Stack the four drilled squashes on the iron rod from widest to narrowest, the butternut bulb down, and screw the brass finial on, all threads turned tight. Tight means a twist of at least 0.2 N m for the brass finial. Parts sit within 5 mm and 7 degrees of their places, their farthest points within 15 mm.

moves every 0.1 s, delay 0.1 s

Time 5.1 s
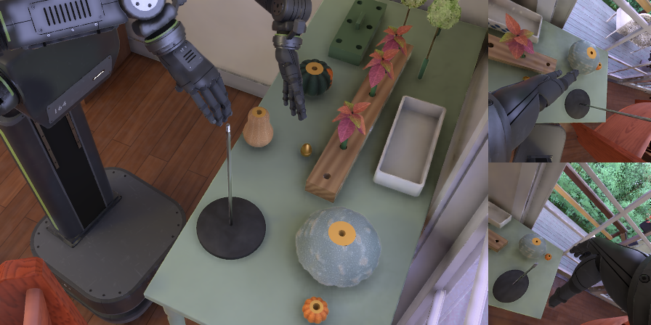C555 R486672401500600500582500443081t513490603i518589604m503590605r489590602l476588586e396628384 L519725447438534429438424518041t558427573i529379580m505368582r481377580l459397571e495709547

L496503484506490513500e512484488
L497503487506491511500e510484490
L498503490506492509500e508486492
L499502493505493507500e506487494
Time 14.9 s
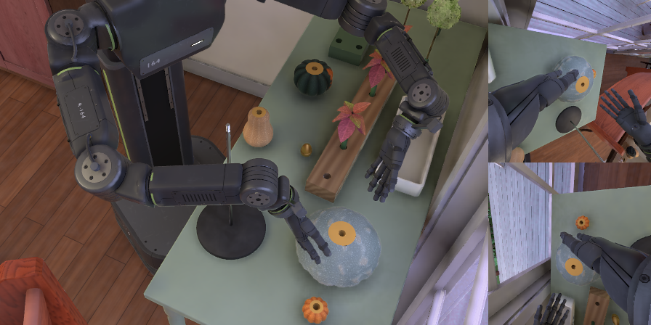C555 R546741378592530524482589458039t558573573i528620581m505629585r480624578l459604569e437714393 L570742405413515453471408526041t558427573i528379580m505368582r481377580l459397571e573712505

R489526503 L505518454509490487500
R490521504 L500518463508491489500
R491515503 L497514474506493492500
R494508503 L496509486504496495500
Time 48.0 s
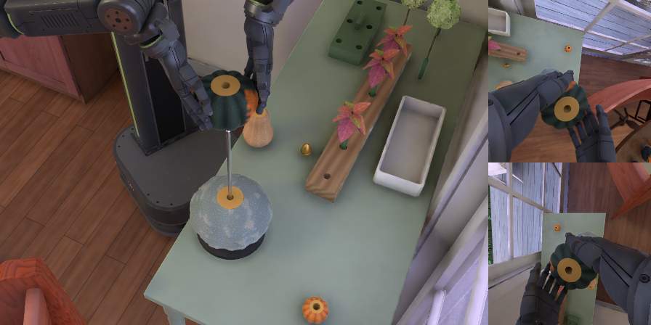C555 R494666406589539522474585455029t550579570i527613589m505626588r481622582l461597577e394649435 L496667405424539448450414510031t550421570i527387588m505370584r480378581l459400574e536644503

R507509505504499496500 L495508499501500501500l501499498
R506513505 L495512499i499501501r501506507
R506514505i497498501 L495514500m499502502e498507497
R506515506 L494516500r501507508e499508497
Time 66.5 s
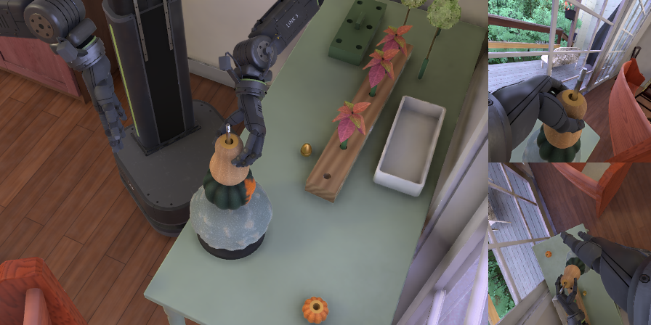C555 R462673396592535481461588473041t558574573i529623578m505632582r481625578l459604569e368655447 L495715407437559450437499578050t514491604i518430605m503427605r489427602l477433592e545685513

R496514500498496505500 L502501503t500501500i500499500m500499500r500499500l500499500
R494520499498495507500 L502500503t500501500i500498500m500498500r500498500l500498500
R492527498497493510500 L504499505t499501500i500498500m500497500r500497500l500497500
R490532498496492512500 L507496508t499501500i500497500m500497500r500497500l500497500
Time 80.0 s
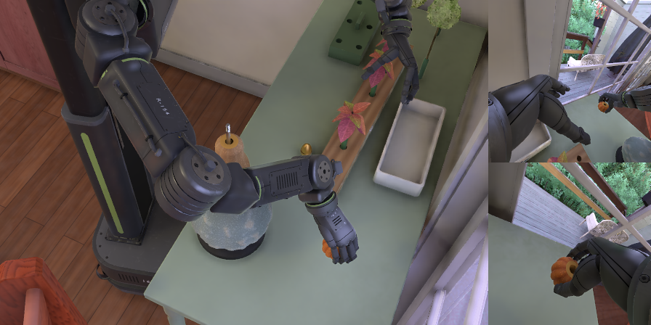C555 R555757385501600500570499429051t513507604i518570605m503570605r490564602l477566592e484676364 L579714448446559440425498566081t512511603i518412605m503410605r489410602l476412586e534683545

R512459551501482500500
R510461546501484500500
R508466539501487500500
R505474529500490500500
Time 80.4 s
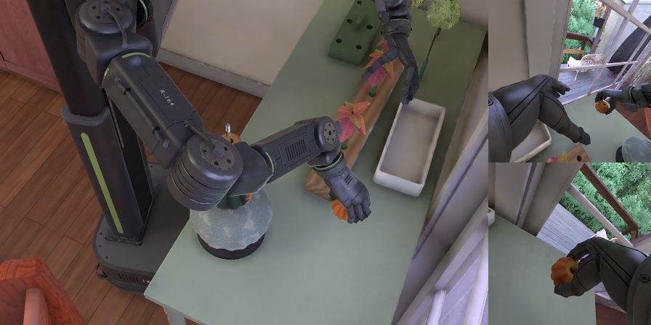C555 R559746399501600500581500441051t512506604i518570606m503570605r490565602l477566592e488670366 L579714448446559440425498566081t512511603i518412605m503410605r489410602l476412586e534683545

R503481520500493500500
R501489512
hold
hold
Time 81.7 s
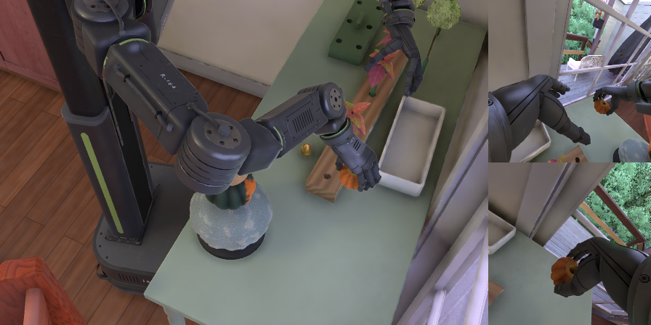C555 R561730406501600500585500448051t512507605i518570606m504570605r490565602l477566592e490660367 L579704448446559440425498566081t512511603i518412605m503410605r489410602l476412586e534675545

R499471500e502472501 L498470501e500472497
R499470500e501471501 L499470500e501471497
R499472500e502473501 L499472500e500473497
R499472501e502473501 L499472500e500473497
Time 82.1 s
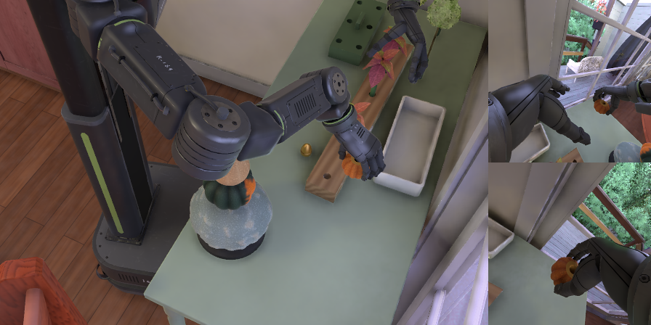C555 R561720406501600500585500448051t512507605i518570606m504570605r490565602l477566592e490650367 L579694448446559440425498566081t512511603i518412605m503410605r489410602l476412586e534665545

R498472501e502473501 L498472501e500474497
R499475501e502474502 L498475501e500474497
R499481501e502479502 L498481501e500479496
Rt502516498r500498500
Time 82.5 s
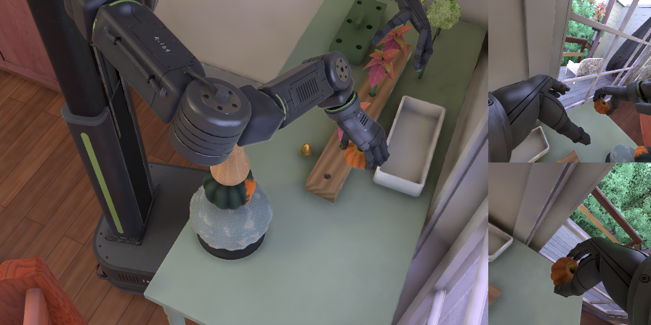C555 R561713406501600500585500448051t512507605i518570606m504570605r490565602l477566592e490642367 L579687448446559440425499566081t512511603i518412605m503410605r489410602l476412586e534657545

hold
hold
hold
hold
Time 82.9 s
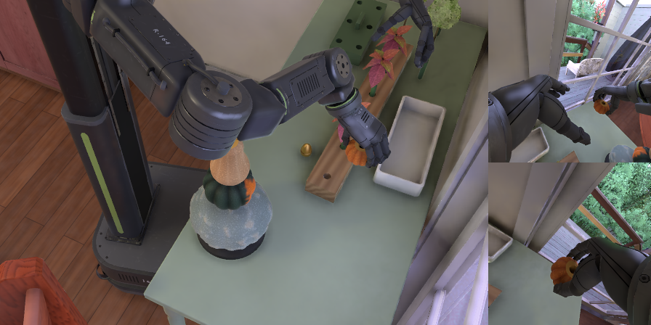C555 R561713406501600500585500448051t514507604i518570606m504570605r490564602l477566592e490641367 L579686448446559440425498566081t512511603i518412605m503410605r489410602l476412586e534656545

hold
B500500499
B499499493
Rt499516499i499491499 L499499501 B499498482
B498496470
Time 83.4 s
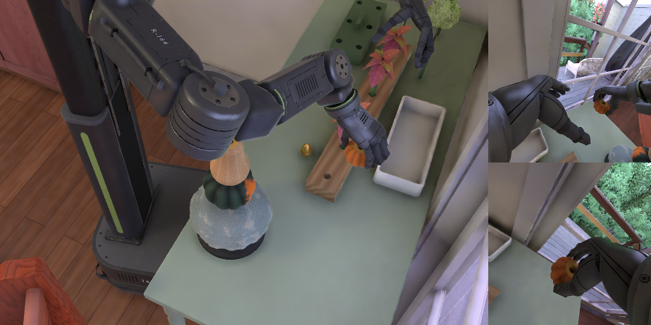C555 R559712403500600500584500446051t514507604i518570606m504570605r490564602l477566592e487641365 L578686445445559441426499568081t512511603i518412605m503410605r489410602l476412586e535655542

B497494460
B496493451
B495492442
B494491435
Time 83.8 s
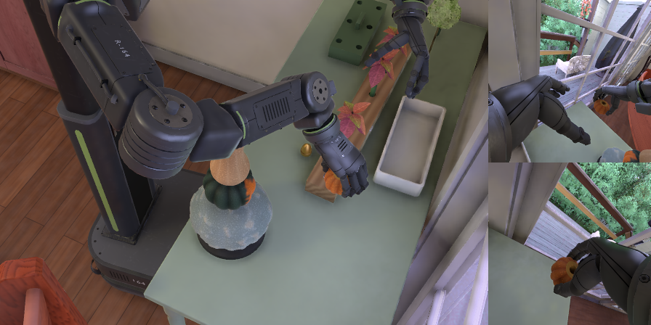C555 R541713380501600500574500433051t513506604i518569605m504570605r490564602l477566592e467641357 L567686418436559451439498579081t512511603i518412605m503410605r489410602l476412586e540656525

B494491429
B494490425
B494490422
B493489422
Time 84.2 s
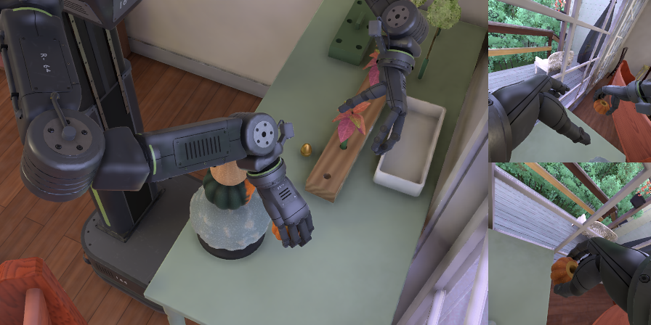C555 R511712355501600500557500418051t513506604i518569605m504570605r490564602l477566592e435641349 L545686386426559467458498591081t512511603i518412605m503410605r489410602l476412586e544655497

B493489422
B494490425
B494491429
B494491435
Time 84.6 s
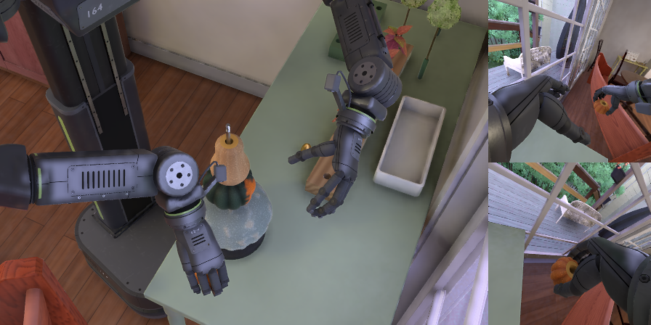C555 R477713338501600500537500407051t513506604i518569605m504570605r490564602l477566592e401641349 L517686360421559485480498598081t512511603i518412605m503410605r489410602l476412586e540655468

B495492442
B496494451
R500499502 B497495460
R501499502500500501500 B498496470
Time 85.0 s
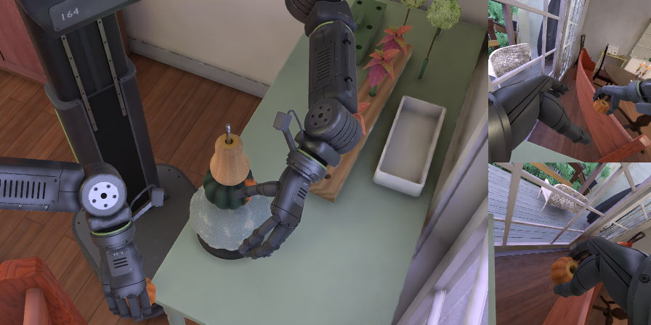C555 R454712331501600500523500403051t513506604i518569605m504570605r490564602l477566592e379641354 L497686348420559496494498600081t512511603i518412605m503410605r489410602l476412586e535655450

B499497481
hold
hold
hold
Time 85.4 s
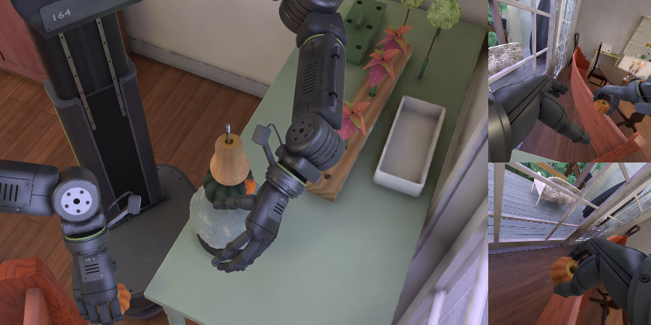C555 R450713330500600500521500402051t513506604i518569605m504570605r490564602l477566592e374641355 L493686346420559498496498600081t512511603i518412605m503410605r489410602l476412586e533656446

hold
hold
hold
hold
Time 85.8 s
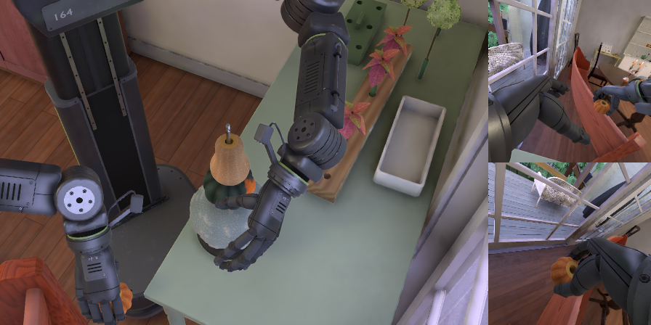C555 R451712330500600500521500402051t513506604i518569605m504570605r490564602l477566592e374641355 L494686346419559497496498600081t512511603i518412605m503410605r489410602l476412586e533655446

hold
hold
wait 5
R500493506500497500500
R500486512500494500500
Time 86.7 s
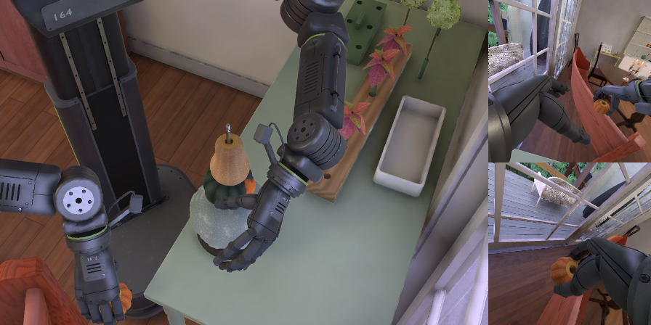C555 R451712331500600500522500402051t513506604i518569605m504570605r490564602l477566592e374640355 L494686346419559497496498600081t512511603i518412605m503410605r489410602l476412586e533655446

R499475522500489500500
R499465530500485500500
R501457539500481500500
R503453546500478500500
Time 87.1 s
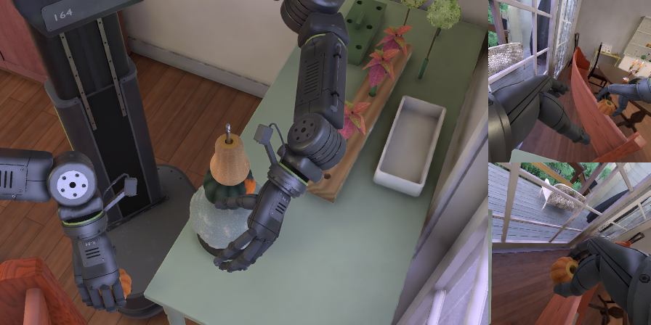C555 R451703339500600500536500407051t513506604i518569605m504570605r490564602l477566592e369636355 L494686346419559497496498600081t512511603i518412605m503410605r489410602l476412586e533656446

R507453551500476500500
R511454554500476500500
R515458556500475500500
R520462559500475500500
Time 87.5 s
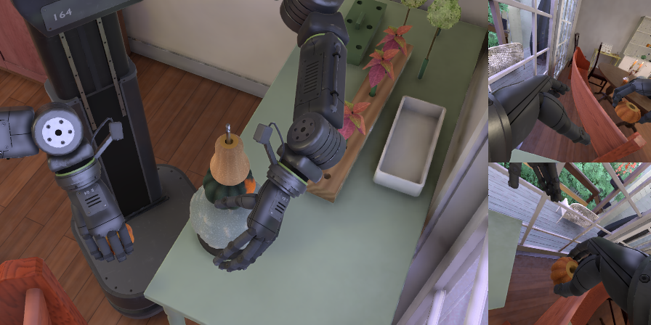C555 R455688355500600500559499420051t513506604i518569605m504570605r490564602l477566592e368630355 L494686346419559497496498600081t512511603i518412605m503410605r489410602l476412586e533656446

R525468561501476500500e529474497
R530474562501477500500e542471498
R535483562500479501500e552475498
R539490561500480501500e561484502
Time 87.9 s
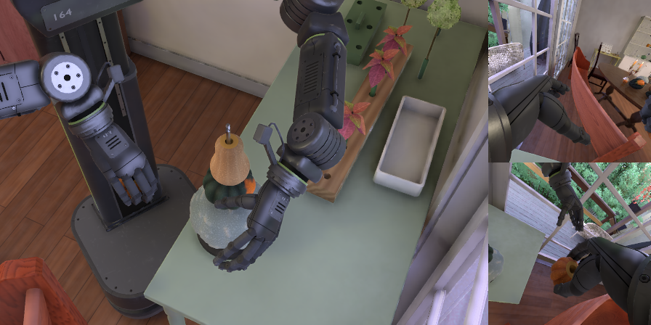C555 R464679374500600500578500438051t513506604i518569605m504570605r490564602l477566592e379622354 L494686346419559497496498600081t512511603i518412605m503410605r489410602l476412586e533655446

R543497559500482500500e566485506
R546503557501484500500e569486511
R547509555501486500500e569492515
R547514552501488500500
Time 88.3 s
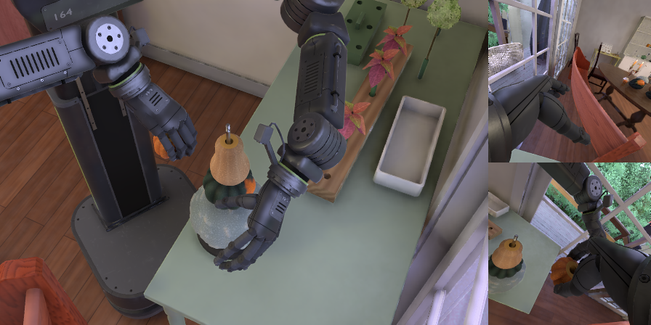C555 R479679392499600500588500453051t513506604i518569605m504570605r490564602l477566592e401617356 L494686346419559497496498600081t512511603i518412605m503410605r489410602l476412586e533655446

R544516546500491499500
R539516539500493499500
R530513529500495499500
R521510520500496499500
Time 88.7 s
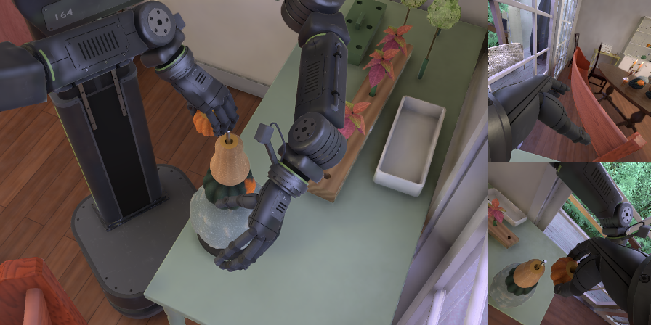C555 R492684404499600500592501461051t513506604i518569605m504570605r490564602l477566592e419620362 L494686347419559497496498600081t512511603i518412605m503410605r489410602l476412586e533656446

R511505511
hold
R500500502
hold
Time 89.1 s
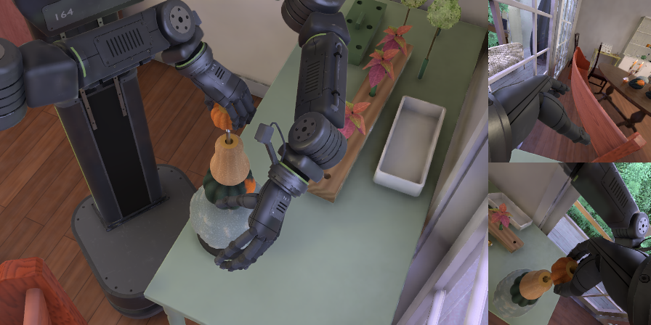C555 R496686407500600500593500464051t513506604i518569605m504570605r490564602l477566592e423622364 L494686347419559497496499600081t512511603i518412605m503410605r489410602l476412586e533656446

hold
hold
Rm500494500r500498499
R498500500
R497500500
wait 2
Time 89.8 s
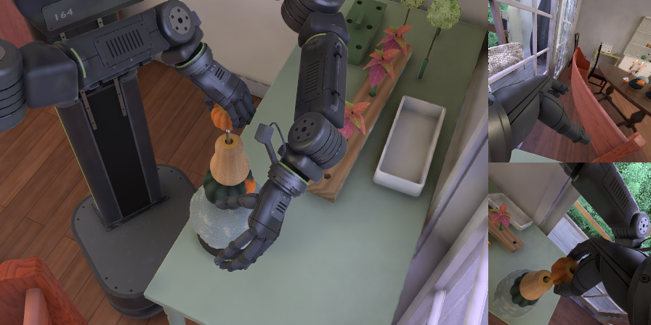C555 R496686407500600500593500464051t513506604i518569605m503570606r489564602l477566592e423622364 L494686347419559497496498600081t512511603i518412605m503410605r489410602l476412586e533656446

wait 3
R499501501
R500503502501500500500
R500505503
R500506502
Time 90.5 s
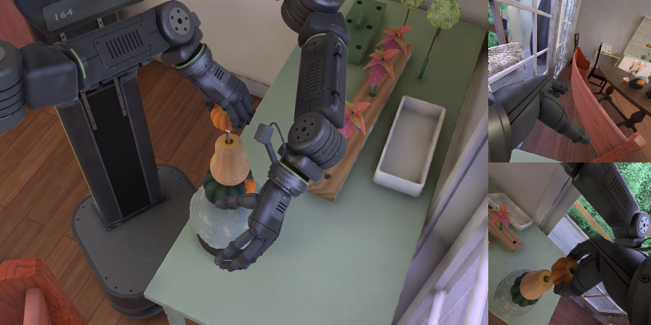C555 R496687408500600500593500464051t513506604i518569605m503570606r489564602l477566592e423622364 L494686347419559497496498600081t512511603i518412605m503410605r489410602l476412586e533656446

R500506502
R499507501
R498507501
R498507500
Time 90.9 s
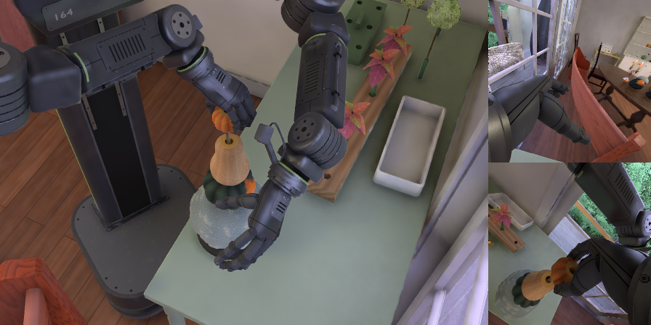C555 R497689408500600501593500464051t513506604i518569605m503570606r489564602l477566592e424624364 L494686347419559497496498600081t512511603i518412605m503410605r489410602l476412586e533656446

R499507500t499517499m500494499
R499505500
R499503501
hold
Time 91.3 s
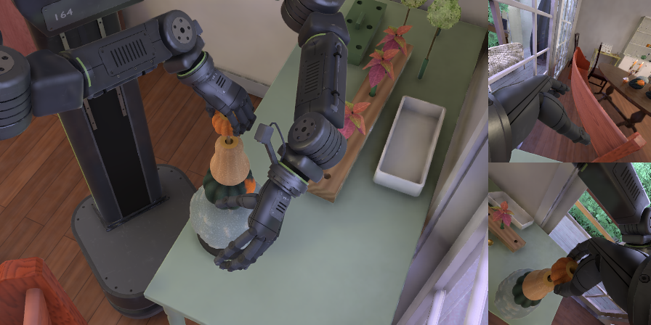C555 R497692408500600501593500464051t512506605i518569605m503570606r489564602l477566592e424625364 L494686347419559497496498600081t512511603i518412605m503410605r489410602l476412586e533656446

hold
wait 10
R498500501
R498505501
R499510501
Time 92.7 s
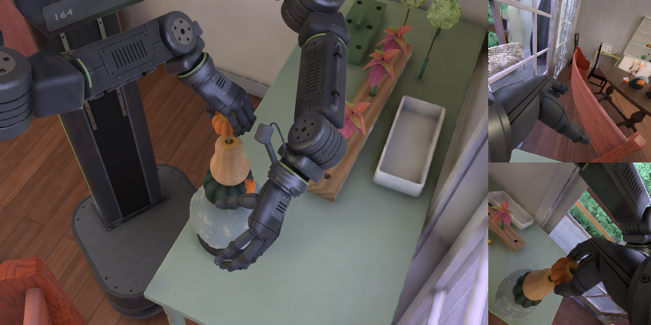C555 R496692408500600501593500464051t512506605i518569605m503570606r489564602l477566592e424626364 L494686347419559497496498600081t512511603i518412605m503410605r489410602l476412586e533656446

R499516501
R499520501
R499520501
R499516501500500499500
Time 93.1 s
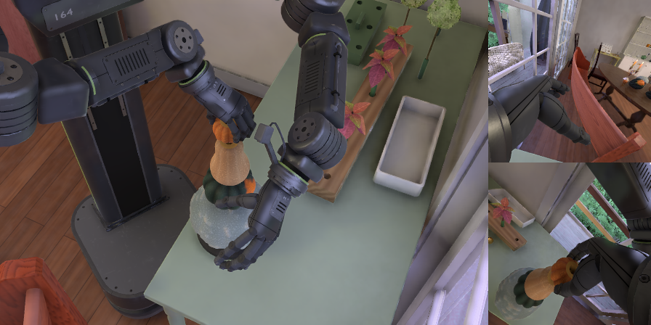C555 R497699408500600501593501464051t512506605i518569605m503570606r489564602l477566592e425630364 L494686347419559497496498600081t512511603i518412605m503410605r489410602l476412586e533656446

R499512500
R498509501
hold
hold
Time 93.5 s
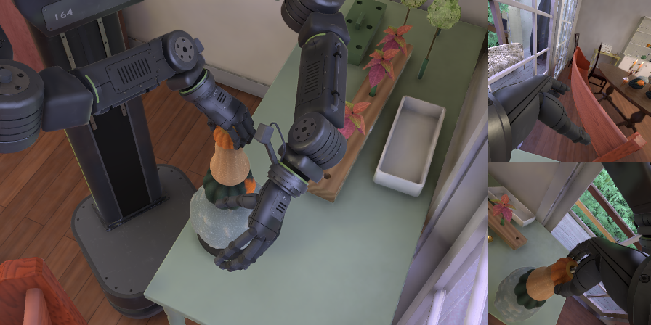C555 R497702408501600501593500464051t512506605i518569605m503570606r489564602l477566592e425633364 L494686347419559497496499600081t512511603i518412605m503410605r489410602l476412586e533656446

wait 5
Rt501517498i500492499m500494498r500499500
hold
hold
hold
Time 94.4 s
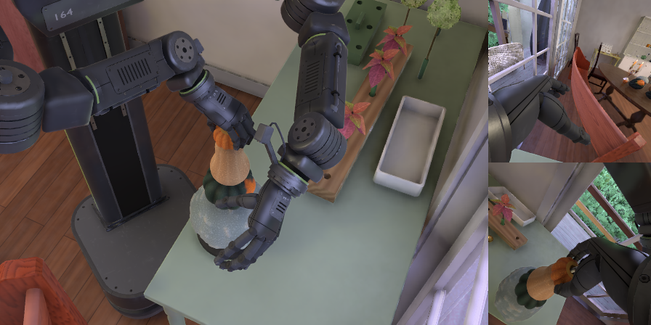C555 R497702408500600501593500464051t513506604i518569605m503570605r489564602l477566592e425633364 L494686347419559497496498600081t512511603i518412605m503410605r489410602l476412586e533656446

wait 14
Lr500507501l500501501
Li501498500m501500500r500532497l502517506
Li502498500r502553475l505543499
Lm502500500r502545458l506552476
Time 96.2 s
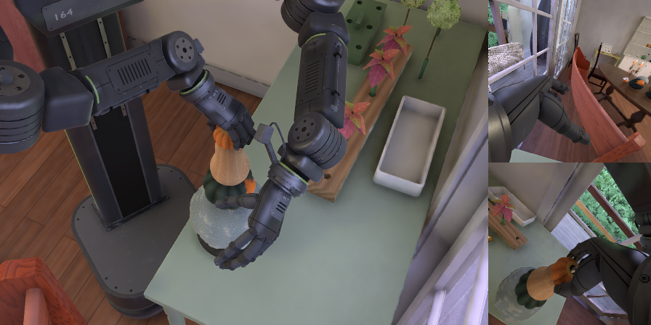C555 R497702408500600501593500464051t513506604i518569605m503570605r489564602l477566592e425633364 L494686347419559497496498600081t512511603i519411604m504410605r490455589l479444590e533656446

Lr502522458l503535461
hold
Ll500500485
Ll501500497
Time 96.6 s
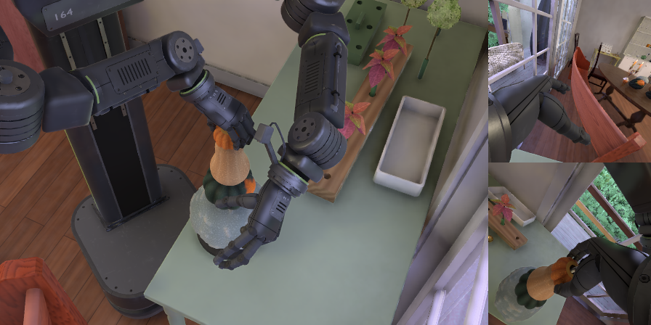C555 R497702408500600501593500464051t513506604i518569605m503570605r489564602l477566592e425633364 L494686347419559497496498600081t513511603i520412605m506410605r491466556l481467553e533656446

Rt500512500i499494500m501495500 L500499501t500492502i500503501m500503500l501500497
Rt500504500i500498500m500498500r500499500 L506500504502498499500t500486502i500509501m500508500
R499499500t500499500i500501500m500501500r500501500l500501500 L514502509503496498500t500485501i500511500m500511500
Rt500499500i500501500m500501500r500502500l500502500 L527504516506492496500t500495500m500511500
